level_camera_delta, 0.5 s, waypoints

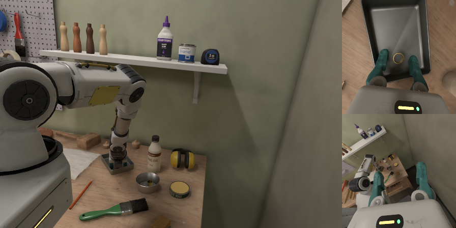R 28 -95 47, 38 34 86, 89 12 -45, 72. L -198 532 821, -12 86 50, 97 0 23, 44. Camera 552, 2 31 95, 100 -8 0

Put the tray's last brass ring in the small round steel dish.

R500500500500500500500 L500500500500500500467
